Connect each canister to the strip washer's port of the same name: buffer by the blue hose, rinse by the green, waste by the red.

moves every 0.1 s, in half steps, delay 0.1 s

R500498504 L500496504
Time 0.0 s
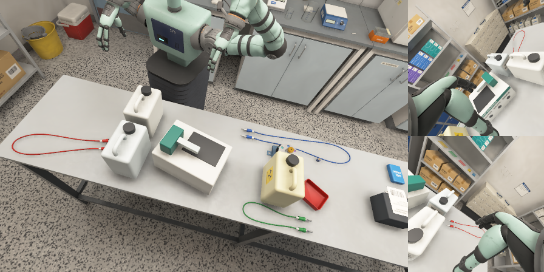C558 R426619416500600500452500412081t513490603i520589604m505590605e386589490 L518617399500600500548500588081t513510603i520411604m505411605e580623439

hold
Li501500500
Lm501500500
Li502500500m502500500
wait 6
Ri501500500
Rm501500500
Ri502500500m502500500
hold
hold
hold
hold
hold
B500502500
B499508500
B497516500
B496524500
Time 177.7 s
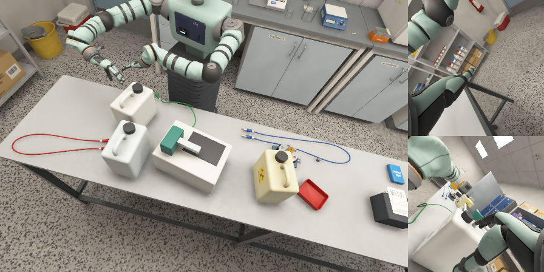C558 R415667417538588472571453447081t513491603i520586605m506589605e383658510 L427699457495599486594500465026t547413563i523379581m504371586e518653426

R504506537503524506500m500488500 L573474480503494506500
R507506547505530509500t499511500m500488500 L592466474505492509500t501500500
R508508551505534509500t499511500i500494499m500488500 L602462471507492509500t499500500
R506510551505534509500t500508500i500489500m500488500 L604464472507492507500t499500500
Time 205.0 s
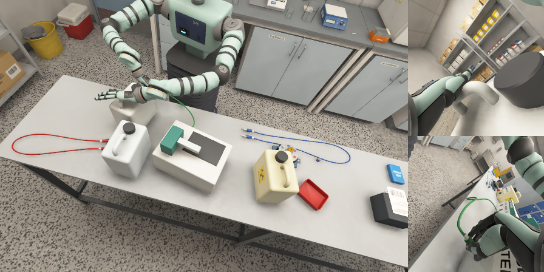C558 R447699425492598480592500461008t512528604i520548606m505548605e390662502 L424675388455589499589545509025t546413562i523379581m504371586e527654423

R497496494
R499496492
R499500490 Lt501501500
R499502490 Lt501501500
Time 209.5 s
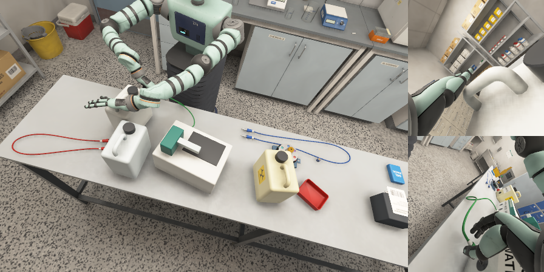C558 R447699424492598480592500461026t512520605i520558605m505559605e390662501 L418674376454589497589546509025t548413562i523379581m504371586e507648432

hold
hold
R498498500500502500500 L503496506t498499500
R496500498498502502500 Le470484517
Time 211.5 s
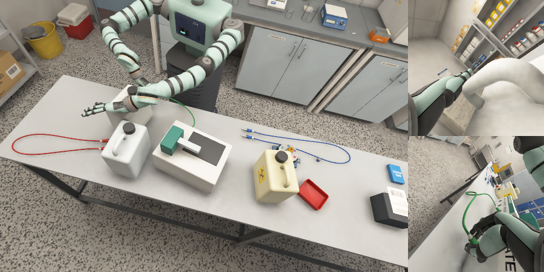C558 R444700422490597478590500457019t513524604i520556605m505556606e390663502 L416675371456589488585546527025t547413562i523379581m504371586e510649430

Rt500504500i500495500 Lt501500500
Rt500505500i500495500m500500499
Ri500495500m500502500
Rt500504500i500495500 Lt501500500
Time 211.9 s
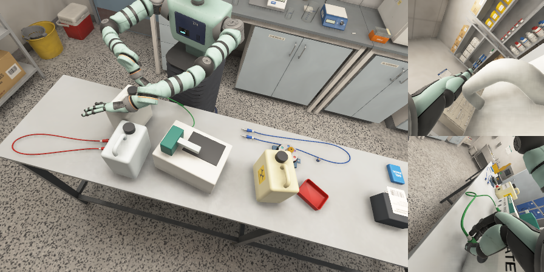C558 R444700422490597478590500457012t513527604i520551605m505553605e390663502 L416675371456589488585546527025t547413562i523379581m504371586e510649430

Rt500503499i500498499m500498500
Rt501510496i499495497m500495498 Lt499500500
Rt502517493i498492496m500492496 Lt498499500
Rt502518493i498491497m500492497 Lt497499500
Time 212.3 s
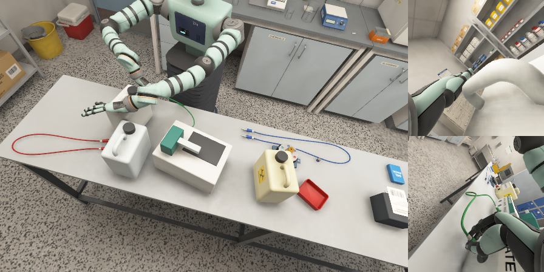C558 R444700422490597478590500457010t513529604i520550605m505553605e390663502 L416675371456589488585546527025t548413562i523379581m504371586e510649430

Rt501516494 Lt496499500
Lt499500500
Rm499492497 Lt501501500
hold
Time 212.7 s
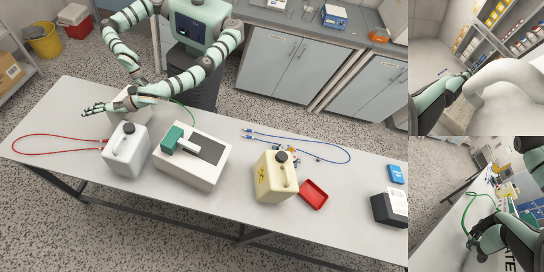C558 R444700422490597478590500457008t513530604i520549605m506552605e390663502 L416675371456589488585546527024t544412562i523379581m504371586e510649430

hold
hold
hold
L507496507
L507496509t500499500
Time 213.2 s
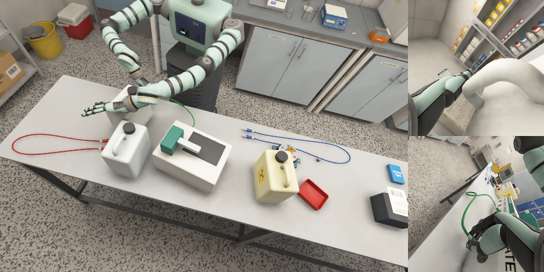C558 R444700422490597478590500457008t513530604i520549605m505552605e390663502 L416675371456589488585546527025t546413562i523379581m504371586e510649430

hold
hold
hold
R498494504t502519492i498489496m500491496 L503498506
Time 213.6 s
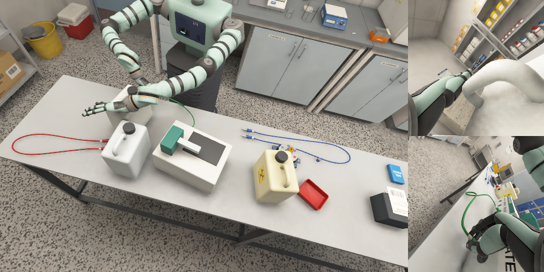C558 R445700422490597478590500457008t513530604i520549605m505552605e390663502 L417675371456589488585546527025t547412562i523379581m504371586e511650429

R496492504t502520492 L505500509t501501500
R496494502t503521491i498488495m499489495 L507500511
R496498500 L507500509t500501500
R498500498t503524489i497487495m499488495 L503504510t501500500
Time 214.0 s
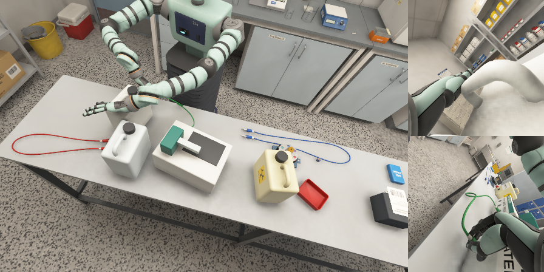C558 R444700423490597478590500457007t513531604i520549605m506552605e390663502 L417675372456589488585546527024t545412562i523379581m504371586e513650429

R498500496t504527487i497486494m499486494 L503506510t502501501
R501496494t504529485i497484493m499485493
R501494494 L501506508t504502500
R497494494t503530484i495484493m500485493 L501506510494500501500t505502500
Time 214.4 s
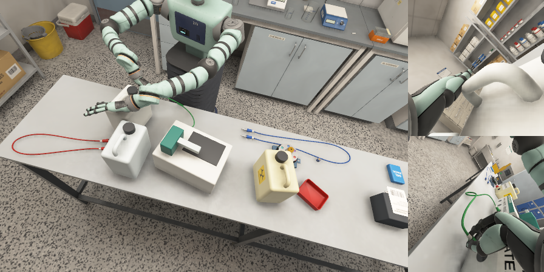C558 R444700422490597478590500457007t514531604i522549605m504552605e390663502 L418675372456589490585544528024t543412563i523379581m504371586e513650428

R494492497 Lt506502500
R494494497
R494498495 Lt508503500
R494500495 Lt506502500
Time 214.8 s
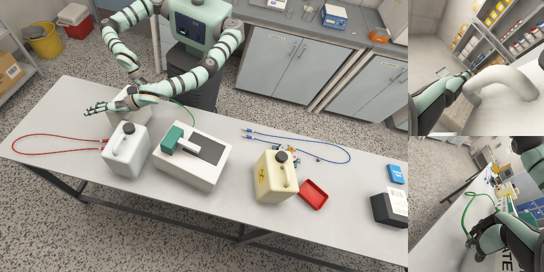C558 R444699421490597479591500458007t515531604i519549605m504551605e390662502 L418675373457590491586543528024t544412563i523379581m504371586e514649428

R494500495
Lt506502500
hold
hold
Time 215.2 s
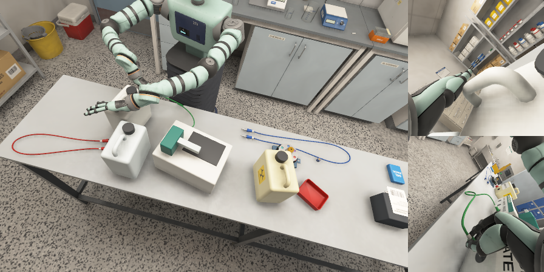C558 R443700421490597478591500458006t514531604i519549605m504551605e390663502 L418675373457590491586543528025t545412563i523379581m504371586e513649428

R494498495500498500500t504534480i497480491m501483491 Lt507503499
R494496497498492500500t504535479 Lt506502499
R492496497498490502500
R492496497500492502500 Lt505502500
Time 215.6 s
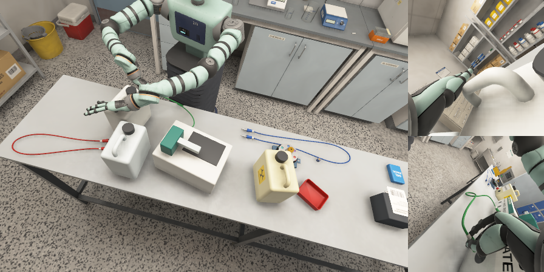C558 R443700421491597478592499462006t515531604i521549605m499550604e390663502 L418675373457590491586543528025t547413562i523379581m504371586e513649428

R493496495500492500500 Lt507503500
R493500493500492500500 Lt506503500
R493500493498494500500i495479490
R493498491498496500500 Lt507503500
